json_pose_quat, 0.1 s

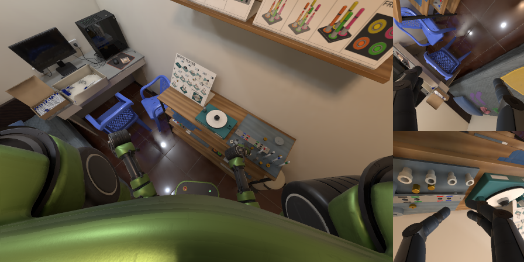R 445 -270 126, 68 -11 -73, 27 96 11, 29, tips 0 -24 145, 12 22 147, -12 23 147. L 326 461 215, 42 39 -82, -90 5 -44, 126, tips 0 75 145, 12 -74 147, -12 -74 147. Base. Camera 93 5 981, 44 4 -90, 8 -100 0
{"right": {"position": [0.445, -0.270, 0.126], "rotation": [0.368, 0.145, 0.919, -0.001], "gripper": 0.029, "thumb": [0.000, -0.024, 0.145], "index": [0.012, 0.022, 0.147], "middle": [-0.012, 0.023, 0.147]}, "left": {"position": [0.326, 0.461, 0.215], "rotation": [0.300, -0.688, 0.660, -0.019], "gripper": 0.126, "thumb": [0.000, 0.075, 0.145], "index": [0.012, -0.074, 0.147], "middle": [-0.012, -0.074, 0.147]}, "base": [0.000, 0.000, 0.000]}

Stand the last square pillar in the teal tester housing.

{"right": {"position": [0.387, -0.328, 0.105], "rotation": [0.357, 0.271, 0.890, -0.083], "index": [0.012, 0.022, 0.146]}, "left": {"rotation": [0.299, -0.689, 0.661, -0.019]}}
